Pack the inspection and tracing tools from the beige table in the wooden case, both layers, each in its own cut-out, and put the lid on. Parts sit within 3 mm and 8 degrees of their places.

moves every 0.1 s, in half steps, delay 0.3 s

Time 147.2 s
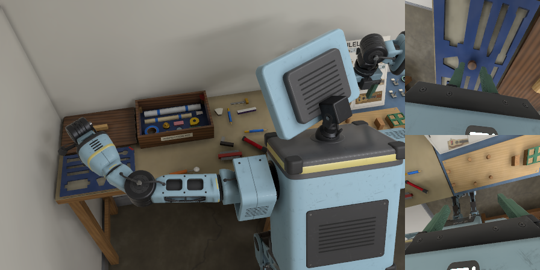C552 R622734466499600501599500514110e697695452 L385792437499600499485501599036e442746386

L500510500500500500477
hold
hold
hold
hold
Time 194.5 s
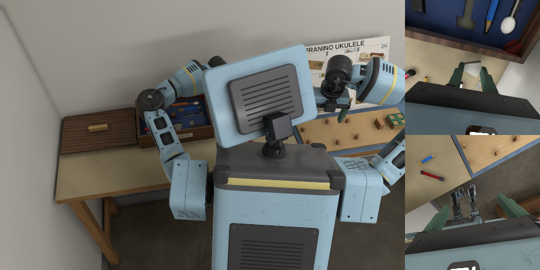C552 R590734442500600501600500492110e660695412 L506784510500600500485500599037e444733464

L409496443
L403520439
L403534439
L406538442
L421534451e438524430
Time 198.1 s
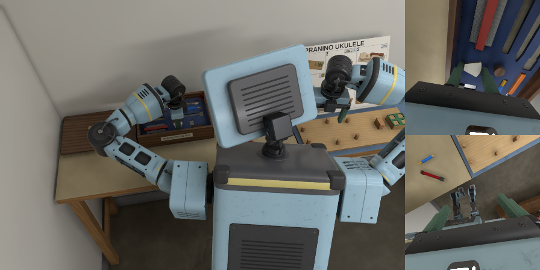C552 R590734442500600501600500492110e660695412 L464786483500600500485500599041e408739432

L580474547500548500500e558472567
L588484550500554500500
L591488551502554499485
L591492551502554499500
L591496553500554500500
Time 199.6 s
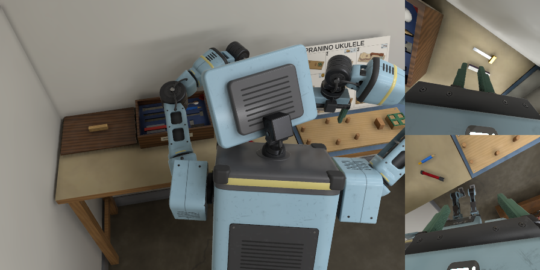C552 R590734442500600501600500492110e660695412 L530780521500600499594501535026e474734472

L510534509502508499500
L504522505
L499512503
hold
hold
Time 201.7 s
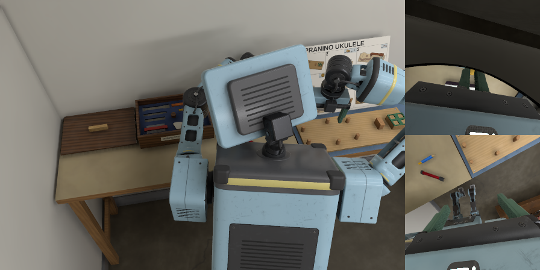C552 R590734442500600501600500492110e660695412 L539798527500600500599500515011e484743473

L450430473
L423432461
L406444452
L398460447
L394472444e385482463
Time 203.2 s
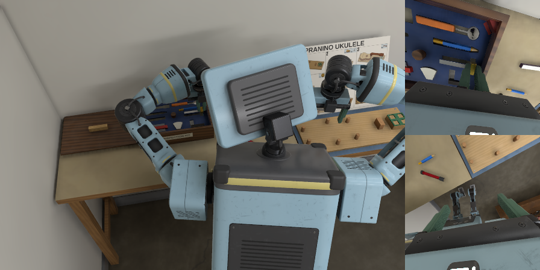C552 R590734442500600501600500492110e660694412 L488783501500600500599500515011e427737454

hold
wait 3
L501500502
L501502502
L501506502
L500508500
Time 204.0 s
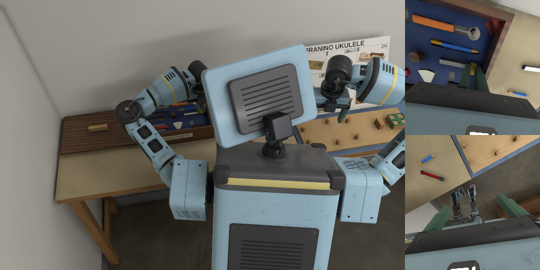C552 R590734442500600501600500492110e660694412 L488785501500600500599500515011e427738454

L500508500
L500506500
L500504500
L500504500
hold
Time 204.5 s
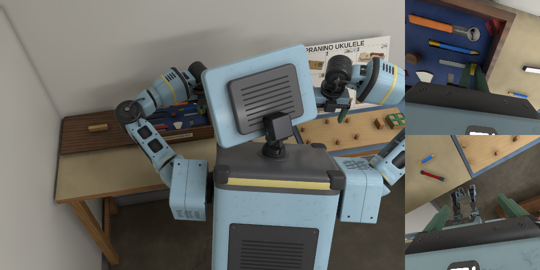C552 R590734442500600501600500492110e660694412 L488787501500600500599500515011e427739454

hold
L500500500500500500510
L500500500500500500504
hold
hold
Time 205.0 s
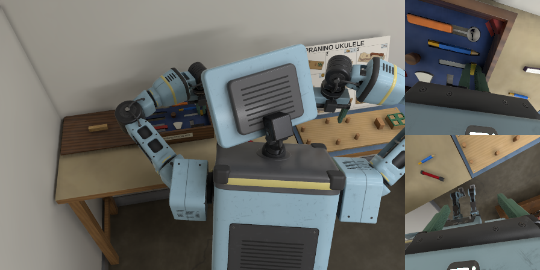C552 R590734442500600501600500492110e660694412 L488787501500600500599500515015e427739454

hold
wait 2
L500490500
L502478499500498500500
L507458501500492500500
L519444503500484500513
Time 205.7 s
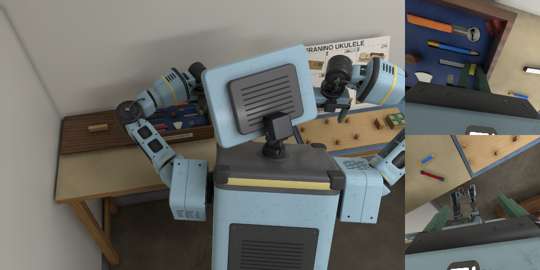C552 R590734442500600501600500492110e660694412 L488787501500600500599500515015e427739454

L537448506500466500500e534468518
L555462512500448500500e545470525
L564484514500440500500e554478530
L569502515500436500500
L569518515500434500500
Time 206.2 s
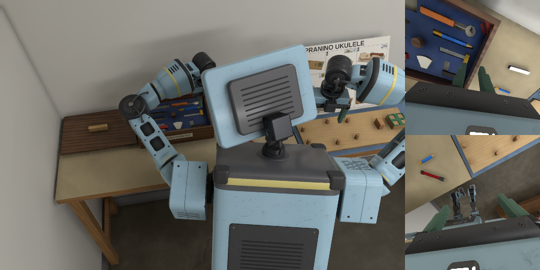C552 R590734442500600501600500492110e660695412 L496775502500600500592500540028e434732458

L570526516500434500500
L570530516500434500500
L569532515502434499500
L569532515502434499500
L567532515500436500500e561502516
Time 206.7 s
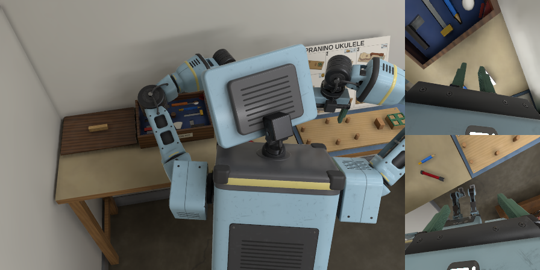C552 R590734442500600501600500492110e660695412 L515779507499600500551501586028e450731466

L565534516500438500500
L560528514502444499500
L545524509502456499500
L531518507502468499500
L518514506500482500500
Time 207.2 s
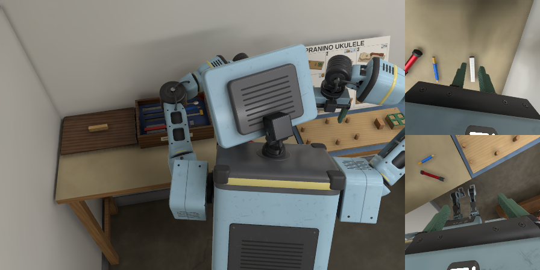C552 R590734442500600501600500492110e660694412 L533788511499600499494501600028e468733471

L510512502500492500500
hold
hold
hold
hold
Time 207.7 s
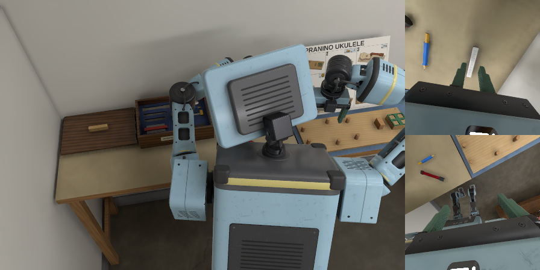C552 R590734442500600501600500492110e660695412 L538792512499600500477500597028e473735472

hold
L500514500
L502528499
L500530500
L500524500
L500518500
L500510500500498500481
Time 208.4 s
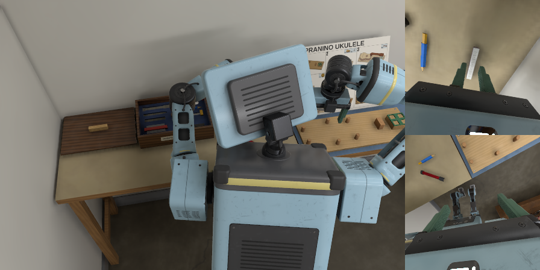C552 R590734442500600501600500492110e660695412 L538795512499600500478500597028e472737472

hold
hold
hold
L500498500
L500490500
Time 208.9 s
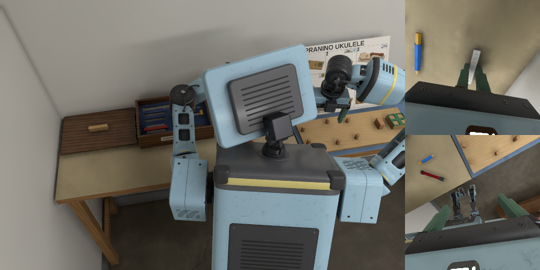C552 R590734442500600501600500492110e660695412 L538799512499600500477500597013e472739472

L497478499
L488456496
L472438494500502500500
L442432490
L413436484500502500500
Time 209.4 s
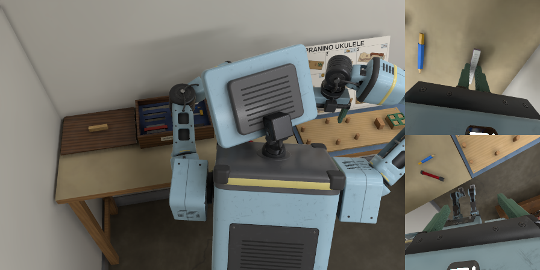C552 R590734442500600501600500492110e660695412 L537793512499600500477500597013e471736472

L395446481
L384458477498502501500e397478461
L382472478498504501500
L379478479
L378484477498502501500
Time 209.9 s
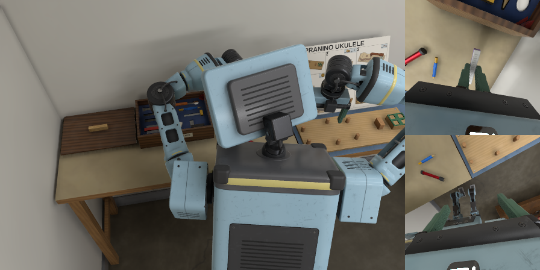C552 R590734442500600501600500492110e660695412 L513777507500600501479499598013e449728465

L378490477498502501500
L380494478498504501500
L378496477e425512434
L378500477500502500500e429512428
L379506479500502500500
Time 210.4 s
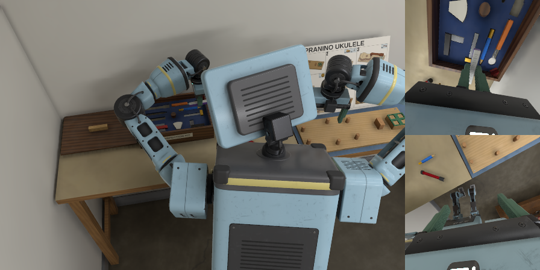C552 R590734442500600501600501492110e660695412 L480773501500600500482500598013e424731450

L383516479498504501500
L390526481
L414534486
L442538492
L470534495501502502500
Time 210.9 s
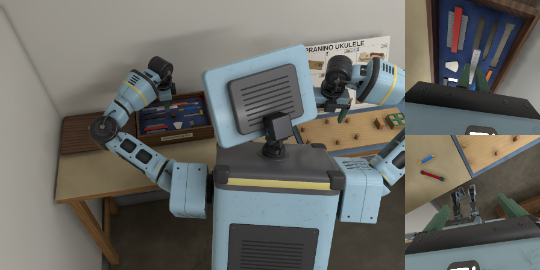C552 R590734442500600501600501492110e660695412 L447776495500600499484501599013e407737431

L488526498
L497518499
L500512500
hold
hold
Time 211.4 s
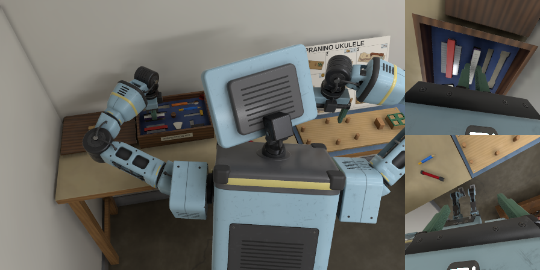C552 R590734442500600501600500492110e660695412 L439784493499600500485500599013e404741425

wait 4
L500502500
L500504500
L500506500
L500508500
L500508500
L500506500
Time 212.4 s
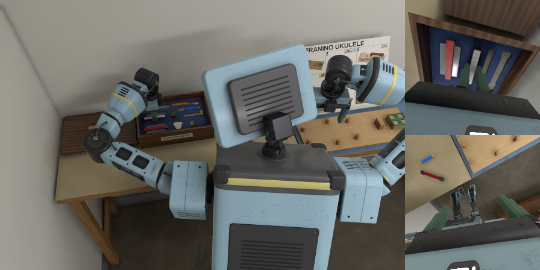C552 R590734442500600501600500492110e660694412 L439786493499600500485500599013e404741425

hold
hold
L500500500
L500500500500500500510
L500500500500500500504
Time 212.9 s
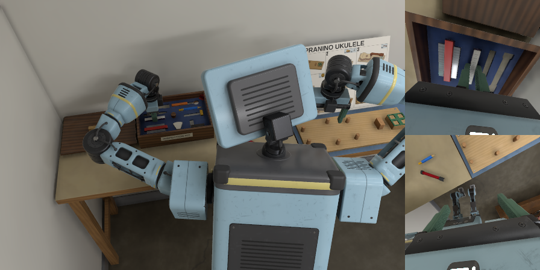C552 R590734442500600501600500492110e660694412 L439787493499600500485500599013e404741425

hold
hold
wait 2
L500490500
L506478500500500500508
L532468498
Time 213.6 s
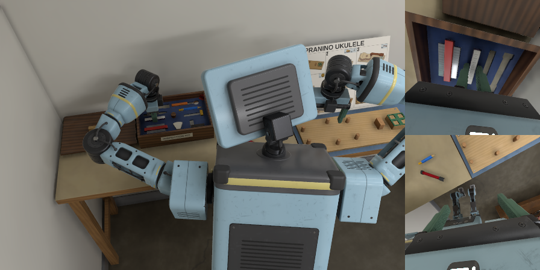C552 R590734442500600501600500492110e660694412 L439787493499600500485500599017e404741425

L560464494500502500500e513480521
L591468490e524474538
L614474487500502500500e533472549
L623482488500502500500
L625488489500502500500
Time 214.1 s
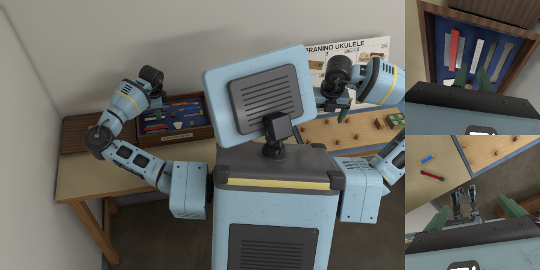C552 R590734442500600501600500492110e660695412 L448780493500600500486500599025e407737430

L625496487499504498500
L626498486e566474564
L629498487500502500500
L627500488500502500500
L627506488499502498500
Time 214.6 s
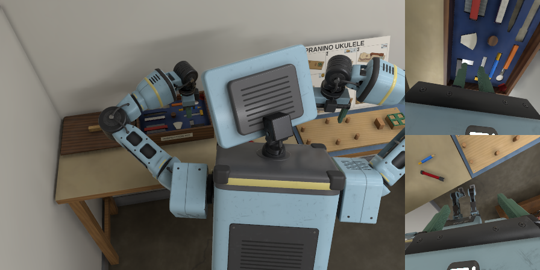C552 R590734442500600501600500492110e660695412 L483776489500600500488500599025e422731448

L627508488499504498500e596484553
L625512489
L623518488502502499500
L616530488502502499500
L604540489
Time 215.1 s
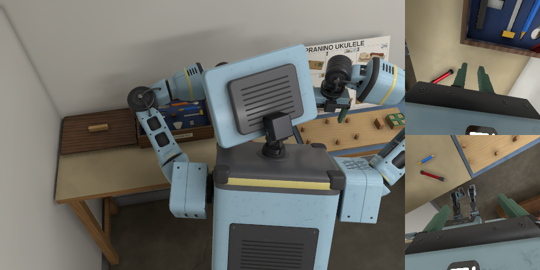C552 R590734442500600501600500492110e660695412 L518777486500600499491501600025e448726464

L573544493499502498500
L542544498
L517534499
L503522501502500499500
L500512500
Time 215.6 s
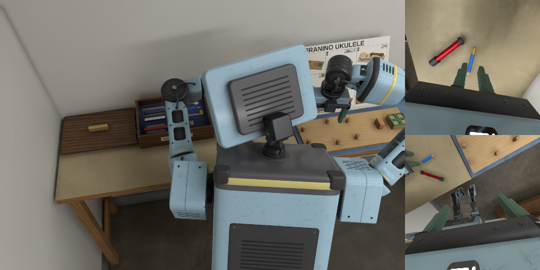C552 R590734442500600501600500492110e660695412 L545787483500600499492501600025e469731471

hold
hold
hold
hold
L500514500e500500500
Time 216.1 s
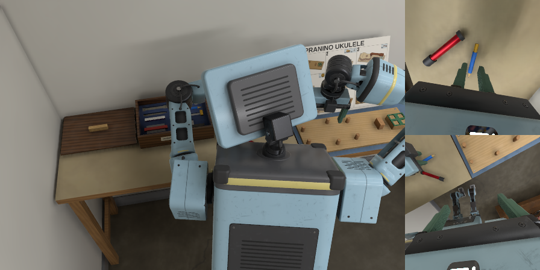C552 R590734442500600501600500492110e660695412 L546791483500600500492500600025e470732471

L500530500
L498532501
L500528500
L500518500
L500512500500500500483
hold
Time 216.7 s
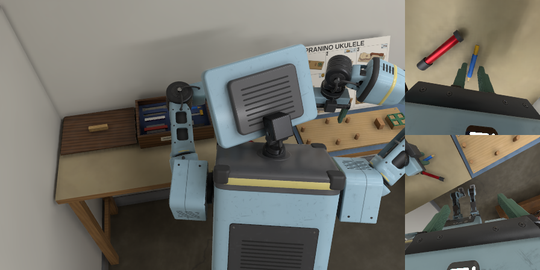C552 R590734442500600501600500492110e660695412 L546798483500600500492500600025e470735472

hold
hold
L500498500
L500488500500500500497
L496476500
L484454502
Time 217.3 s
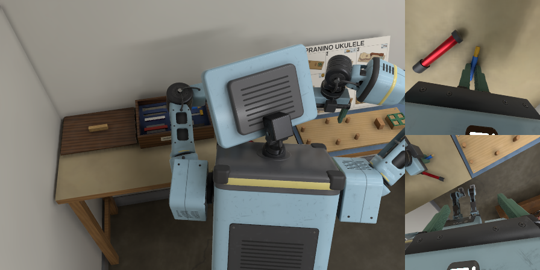C552 R590734442500600501600500492110e660695412 L546799483500600500492500600011e470736472

L466436506
L433430511500498500500
L402436515e415468473
L385448520500498500500
L378462520
